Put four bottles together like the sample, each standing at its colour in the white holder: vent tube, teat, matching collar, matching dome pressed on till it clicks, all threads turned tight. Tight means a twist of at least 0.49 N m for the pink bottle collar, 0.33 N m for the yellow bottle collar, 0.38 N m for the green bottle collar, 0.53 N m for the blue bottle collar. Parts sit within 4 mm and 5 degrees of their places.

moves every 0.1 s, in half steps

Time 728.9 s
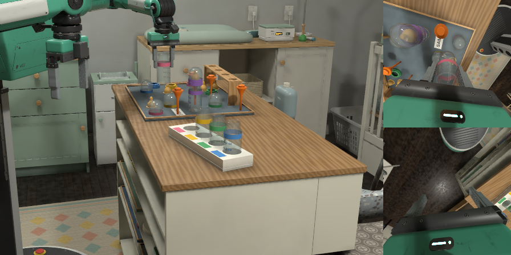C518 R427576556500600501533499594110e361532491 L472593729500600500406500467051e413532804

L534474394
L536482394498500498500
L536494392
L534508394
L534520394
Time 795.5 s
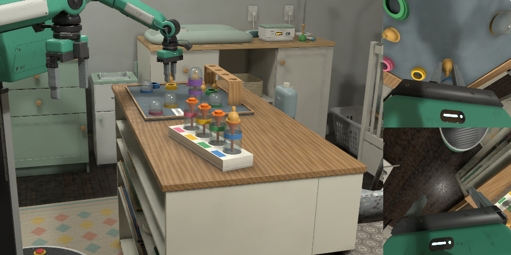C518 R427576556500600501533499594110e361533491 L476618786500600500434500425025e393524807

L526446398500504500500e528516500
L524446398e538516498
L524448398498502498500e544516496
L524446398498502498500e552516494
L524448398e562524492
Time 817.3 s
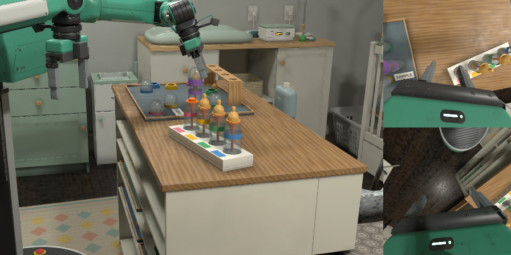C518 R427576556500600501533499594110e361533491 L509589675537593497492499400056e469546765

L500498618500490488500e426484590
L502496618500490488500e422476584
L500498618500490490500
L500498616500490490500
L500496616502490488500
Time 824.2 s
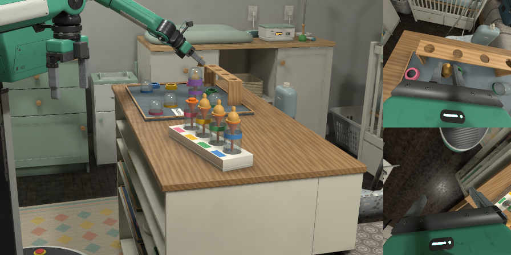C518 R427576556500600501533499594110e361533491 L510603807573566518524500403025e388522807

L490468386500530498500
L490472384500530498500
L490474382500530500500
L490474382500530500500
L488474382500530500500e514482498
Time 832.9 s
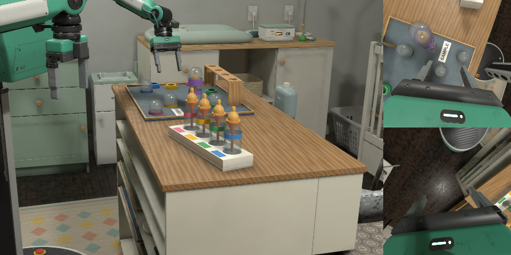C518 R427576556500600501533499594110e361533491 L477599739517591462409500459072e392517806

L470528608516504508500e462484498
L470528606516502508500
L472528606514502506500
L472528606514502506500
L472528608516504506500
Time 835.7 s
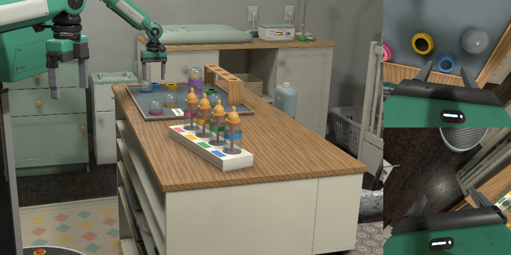C518 R427576556500600501533499594110e361533491 L455626825500600500406500467072e385513805

R514508520512504498500
R526516534522508498500
R536520548530514498500e524514506
R546524564538518498500e528518506
R558524576544524498500e534528508
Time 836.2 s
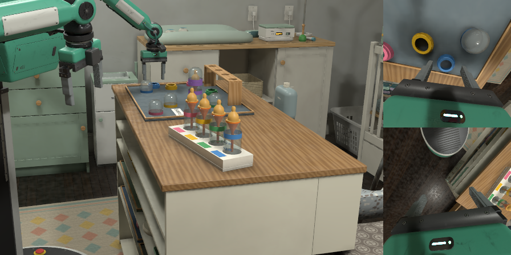C518 R435580567502598522542480588110e366536492 L455626825500600500406500467072e385513805

R568524586552530500500e540538512
R580520592558534502500e540544512
R590518594562540504500e542554516
R598516590566548506500e540562520
R606514582568554508500e538566524
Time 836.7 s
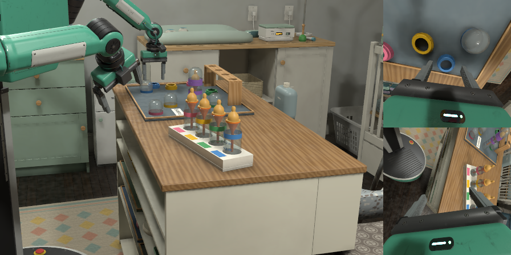C518 R457586590513575565568445549110e377549496 L455626825500600500406500467072e385513805

R614512568570558512500e534570526
R618516552570560516500e532574530
R618524532566562518500e528576534
R614534512562564518500e520578536
R606544496558564520500e516576538
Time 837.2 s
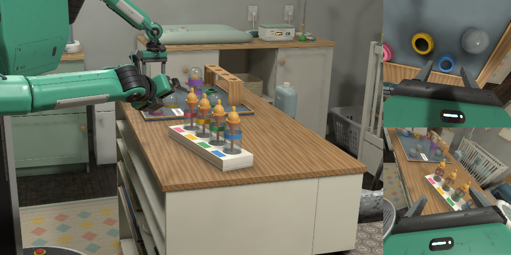C518 R488591603546534582583450474110e386567504 L455626825500600500406500467072e385513805

R596554482554562520500e512572538
R582560472548558518500e510566538
R568564466542554518500
R552564464536548516500
R538558466530540514500
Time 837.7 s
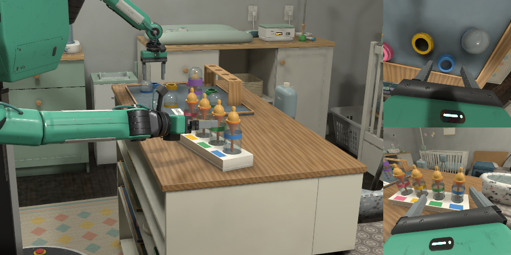C518 R508607596578515561562486423110e387584513 L455626825500600500406500467072e385513805

R524550470522532512500
R516536478516524508500
R508524486508516504500
hold
hold
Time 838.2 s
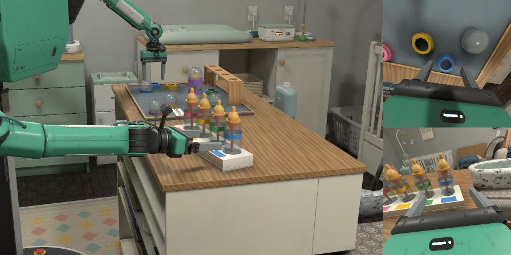C518 R513616592587514547547500412110e387590517 L455626825500600500406500467072e385513805

R498496498500500500500
hold
R498498498500500500460 L498498500
R496498500500500500460 L498508504
R496498500500500500460 L496520510
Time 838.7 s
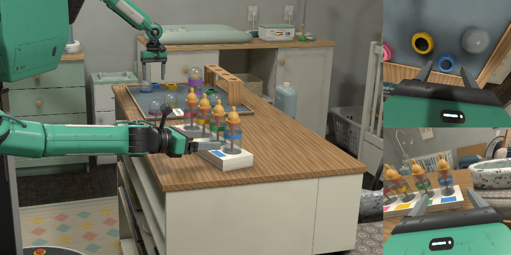C518 R513616592587514547547500412087e387589517 L455627825500600500406500467072e385513805

R498498500500500500477 L498528508
L498528504
L498524500
L498520498
L498510498
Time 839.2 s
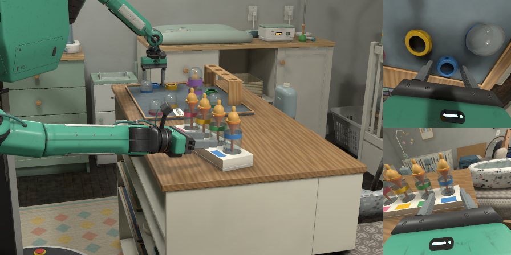C518 R513616592587514547547500412064e387589517 L455634826500600500406500467072e389516806

hold
L496498500
hold
hold
hold
R496498498
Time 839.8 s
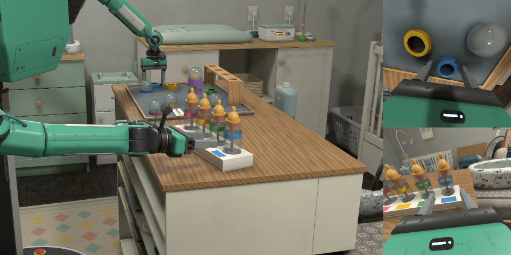C518 R513616592587514547547500412064e387589517 L455635826500600500406500467072e390516806

R496496498
R496496498
hold
hold
L498496498500500498476
hold
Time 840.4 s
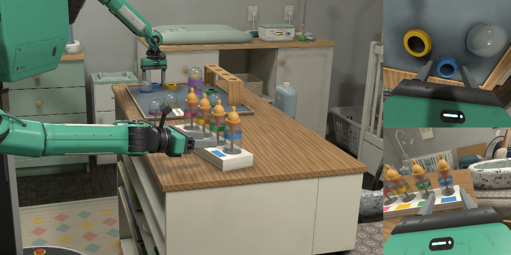C518 R513616592587514547547500412064e387589516 L455635826500600500406500467066e390516806

hold
L498498500
hold
R510500506
R524500514
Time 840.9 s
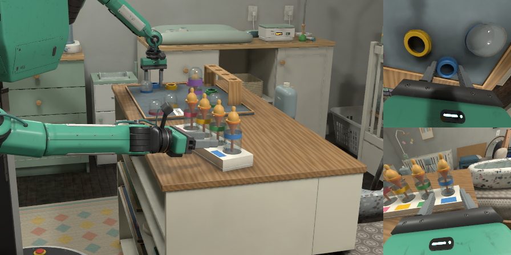C518 R514616593587514547547500412064e388589517 L455635826500600500406500467053e389516806

R536502520 L498496498
R540502522 L498492498e492502500
R540502522 L498476498e486498500
R540502522 L498458494500498500500e482490498
R538502522 L506438472500490500500e478474494
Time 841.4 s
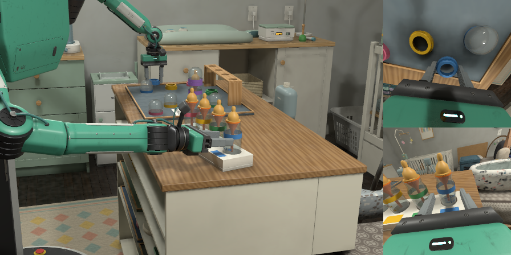C518 R525617599587514547547500412064e397591525 L455629826500600500406500466053e386515805

R538502522502500500500 L514426446500484500500e478468492
R536502518 L524430420500476500500e488472494
R530504516 L528446406500470500500
R518500510 L532458396500468500500
L530464394500468500500
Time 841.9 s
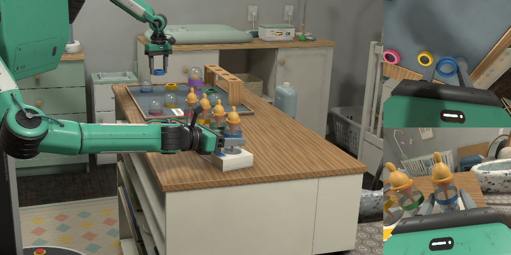C518 R533618603587514547547501412064e404594533 L463615803500600500417500444053e384508804

L530464392500468500500
L532464392498466498500e526510502
L532466392498466498500e530518504
L532466394500466498500e540522504
L532466394500468500500e550524504
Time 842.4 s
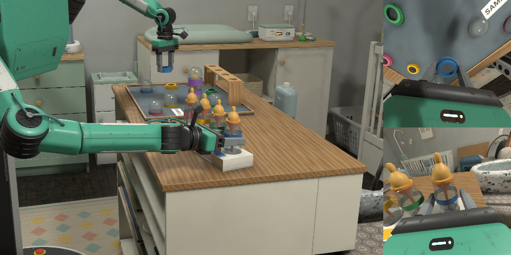C518 R533618603587514547547501412064e404593533 L471607778500600500435500424053e391509804

L532466394500466500500e556532504
L532466392500466498500e558538504
L532466392498466498500e564548502
L530466392498466498500
L532466394500466500500
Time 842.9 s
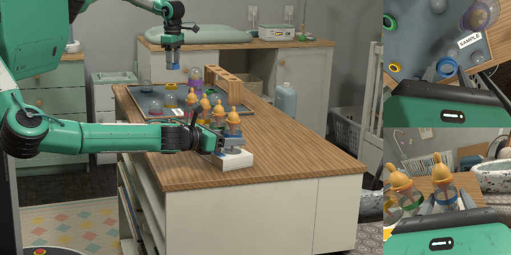C518 R533618603587514547547501412064e404593533 L480597747500600500463500407053e407520805

L532466392500466500500
L532468392498466500500
L532474392498466498500
L532482390500466498500
L532488388500466500500
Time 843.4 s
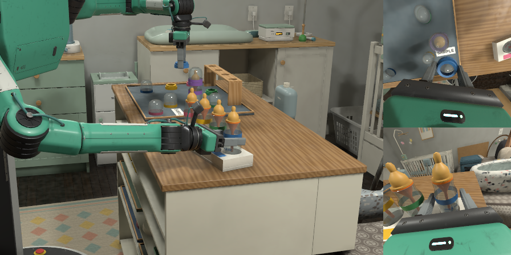C518 R533618603587514547547501412064e404593533 L489591719500600500492500400053e432538797

L532494388500466500500
L532496388500466498500e604560418
L532498388500466498500e596550414
R496496500 L532498388498464500500e590544406
L532500388498464500500e582538402
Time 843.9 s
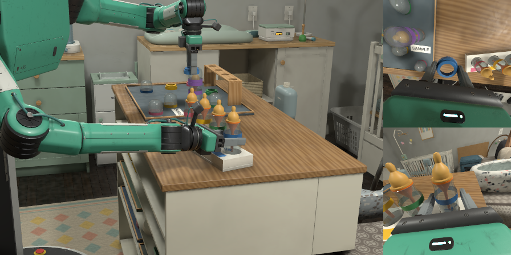C518 R533618603587514547547501412064e404593533 L499591690499600500524500403053e459553776

L532498388500466498500e576522402
L532498388500466498500e572504398
L532496388500466500500e566488400
L532498388498466500500e558484400
L532498388498466498500e550492396
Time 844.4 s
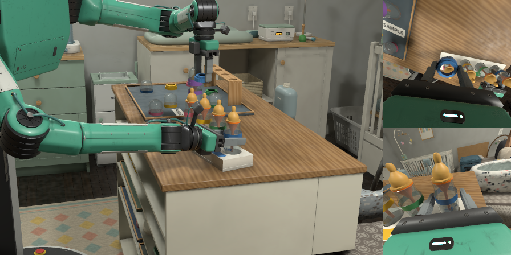C518 R533618603587514547547501412064e404593533 L508591661499600500552500415053e477554750

L532498390498466498500e542502392
L532498390500466498500e536502388
L532498390500466498500
L532498388500466498500
L532498390498466500500
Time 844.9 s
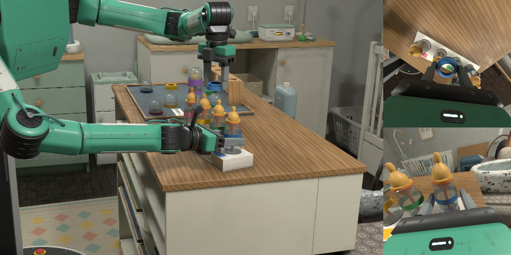C518 R533618603587514547547501412064e404593533 L517590632500600500576501435053e486553721

L530500390498466500500
L532498392498466498500
L530498394500468498500
L530500400500470498500
L522500422500476500500
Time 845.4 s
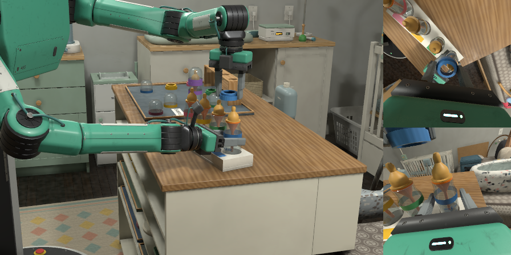C518 R533618603587514547547501412064e404593532 L526590604500600501591501459053e486549690

L514500450498482500500
L508498478
hold
hold
hold
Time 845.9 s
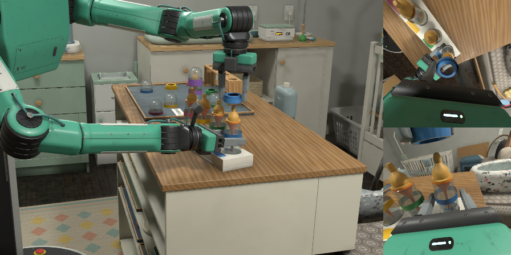C518 R533618603587514547547501412064e404593532 L528590600500600500594500465053e484548682

hold
hold
hold
R498496504 L498498504
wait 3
L498518502
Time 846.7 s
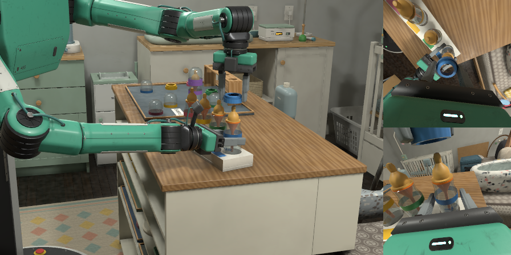C518 R533618603587514547547501412064e404592532 L528590600500600500593500464053e484548682

L500538502
L502554502
L500554502
L498544502
L498528502500500498500
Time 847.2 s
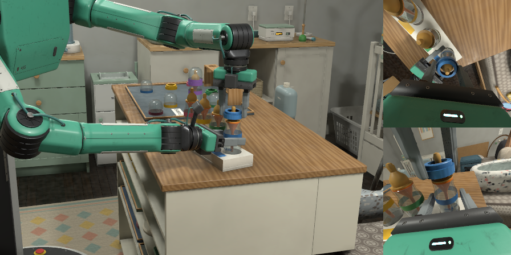C518 R533618603587514547547501412064e404592532 L528603600500600500594500465053e483554682

L496518502
L496514502
L498512502
hold
hold
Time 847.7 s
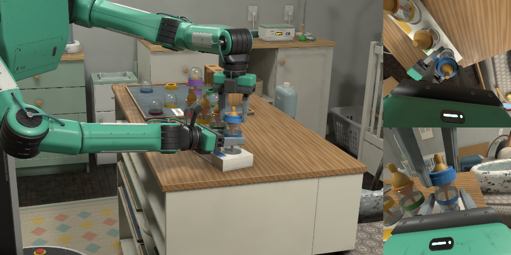C518 R533618603587514547547501412064e404592533 L528605600501600499594499465053e483555682

hold
L496506502502500502510
L496506502502500502507
L498502502500500500500
hold
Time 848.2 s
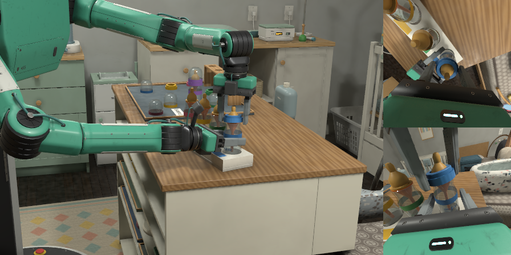C518 R533618603587514547547501412064e404592532 L528607600500600500594500465060e483556682

hold
hold
hold
L498498500
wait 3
R498498502500500500460 L498498502500500500460
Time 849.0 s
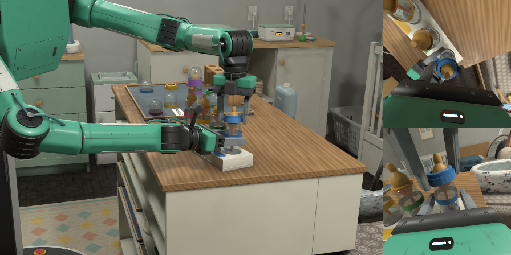C518 R533618603587514547547501412064e404592532 L528606600500600500594500465060e483556682

R498498502500500500460 L498498502500500500460
R498498502500500500460 L498498502500500500460
R498498500500500498490 L498498502500500500490
R498498500500500498490 L498498502500504500490
R498498502500500500490 L496498502500512500490
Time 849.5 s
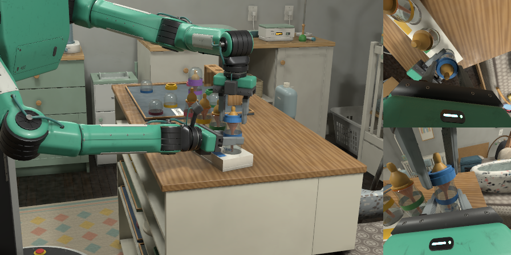C518 R533618603587513547548501412049e403594533 L528606600500600500593500464053e483555682

L498498502500528500500
L498498502500548500500
L498498500498572500500
L498498500498594500500
L498498502500608500500
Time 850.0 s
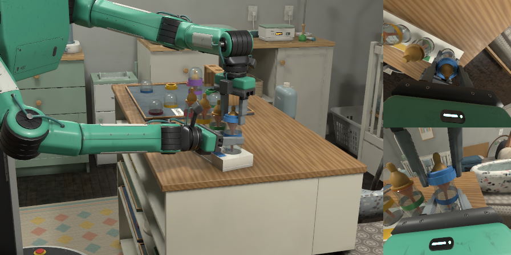C518 R533618603587513547548501412049e404593533 L528606600500600500563500422053e483554682

L498498502500612500500
L498498502500612500500
L498500502498614500500
L496500502500614502500
L496500502500614502500
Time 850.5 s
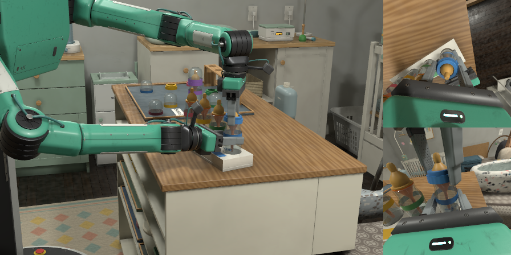C518 R533618603587513547548501412049e404593533 L528606600500600500467500406053e484551683

L496500502500614502500
L496500502500614500500
L498500502500614500500
R500498500 L496500502500612502500
L496500504500612502500
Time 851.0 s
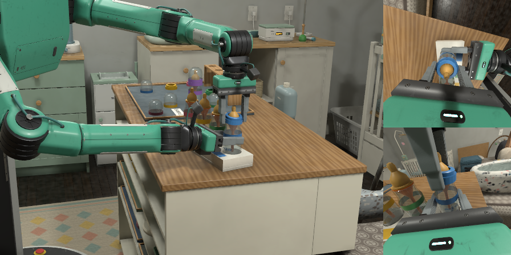C518 R533618603587513547548501412049e404593533 L528606600501600500402500479053e484549683

L496502502500614502500e496504494
L498502504500614502500
L498502502500614500500
L498502504502614500500
L498502504502614500500
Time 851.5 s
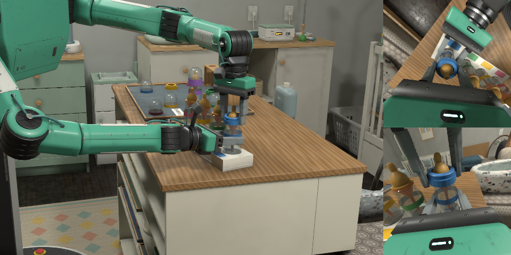C518 R533618603587513547548501412049e404593533 L528606600500600499432501573053e485548683

L498502502500614500500
R500498500500500500500 L498502502500614500500
L498502504500612500500
L498502502500612500500
L500502502500602500500
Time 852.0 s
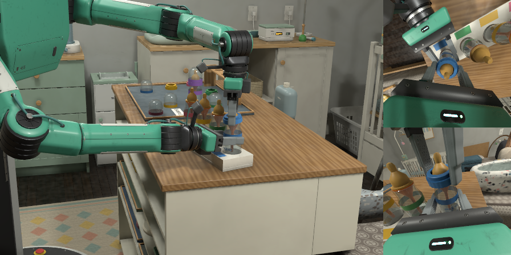C518 R533618603587514547548501412049e404593533 L528607600500600499526501596053e485547683

L500502502500584500500
L500502504500568498500
L498504502500562498500
L498504502500548500500
L498504502500524500500
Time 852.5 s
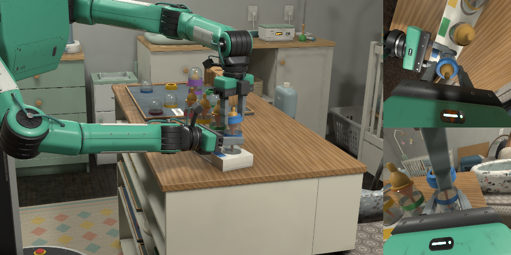C518 R533618603587514547548501412049e404593533 L528607600500600500578500563053e485546683

hold
hold
L500504502500500500510
L500502502500500500509
hold
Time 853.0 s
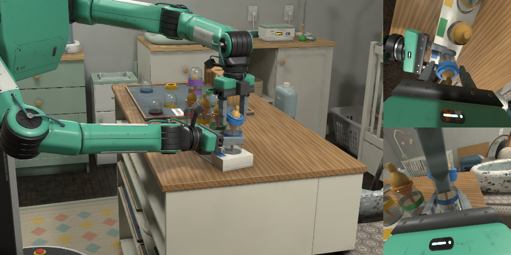C518 R533618603587514547548501412049e404593533 L528607600499600500580500560062e485546683

L500498502500498498500
L498498502500494498500
L498498502500472500500
L498498502500444500500
L498498500500416500500
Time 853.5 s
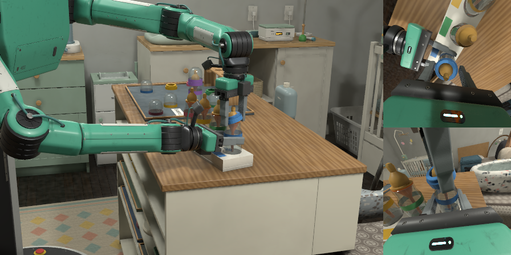C518 R533618603587514547548501412049e404593533 L528607600500600500566500575062e485546683

L498498500500398500500
L498498502500390500500
L498498504500388498500e498514494
L498498504500386498500
L498498502500386500500
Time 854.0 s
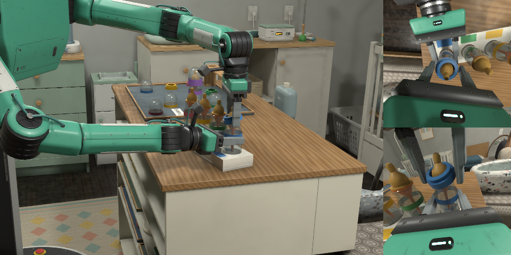C518 R533618603587514547548501412049e404593533 L528607600500600500485500599062e485548683

L498498500500386500500
L498500500500386498500
L498500502500386498500
L498498502500386500500
L498498502500388500500
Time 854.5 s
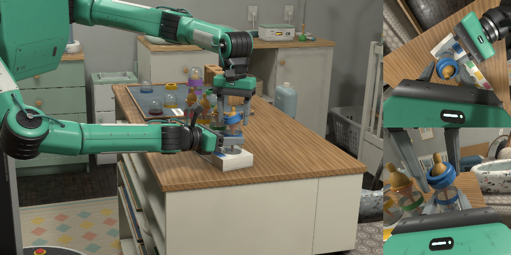C518 R533618603587514547548501412049e404593533 L528607600500600500404500528062e484549683

L498498502500388500500
L498498502500386498500
L498498502500386498500
L498498502500386500500
L498498502500386500500
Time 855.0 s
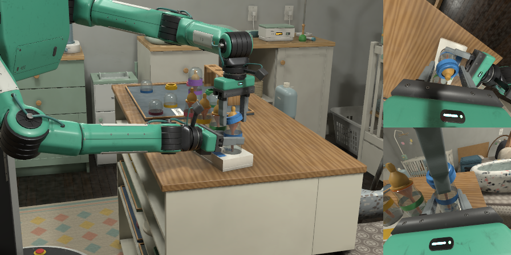C518 R533618603587513547548501412049e404593533 L528607600500600500426500433062e484551683

L498498502500386500500
L496498502500388500500
L498498502502386500500e492516490
L498500502502386498500
L498500502500386498500
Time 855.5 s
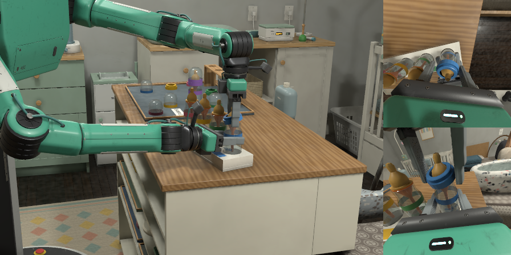C518 R533618603587513547548501412049e404593533 L528607600500600500519500402062e483554682

L498498502500388500500
L498498502500388500500
L498498500500386500500
L498498502500386500500
L498498502502390500500
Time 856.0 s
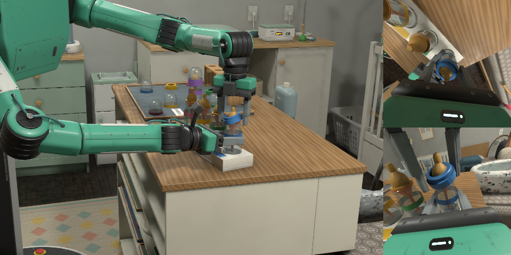C518 R533618603587513547548501412049e404593533 L528607600500600499594500465062e483556682

L496498502502402500500
L496498500500422498500
L498498502500454498500
L498498502
hold
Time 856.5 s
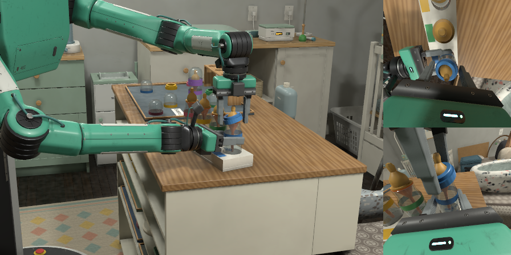C518 R533618603587513547548501412049e404593533 L528607600500600500598500521062e482557682

hold
L498498502500500500460
L498498502500500500460
L500498502500500500460
L498498502500500500490
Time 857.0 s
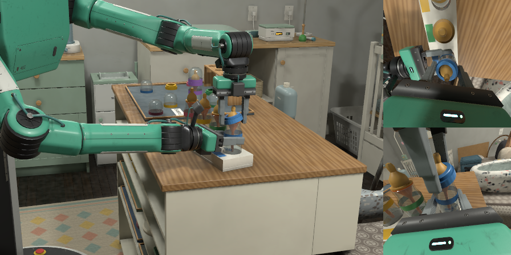C518 R533618603587514547548501412049e404593533 L528607600500600500598500521054e482557682

L498498502500504500490
L498498502500512500490
L498498502500528500500
L498498502498548500500
L498498502498572500500
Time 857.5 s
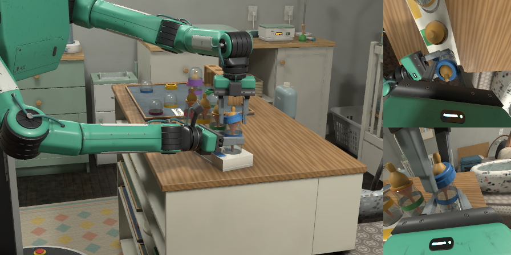C518 R533618603587513547548501412049e404593533 L528607600500600500600500495054e483557682

L498500502500594500500
L498500500500608500500
L498500500500612500500
L500498502500614500500
L498498502500614500500
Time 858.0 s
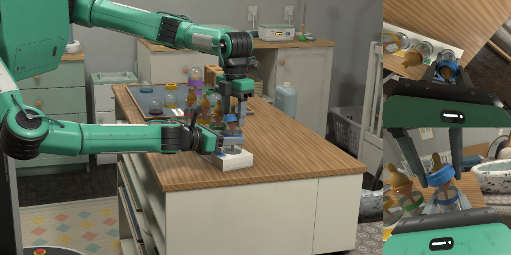C518 R533618603587513547548501412049e404593533 L528607600500600500560500420054e483554682

L496500500500614502500
L496500500500614502500
L496500500498614500500
R498498504 L496502500498614500500
L496504500500614502500
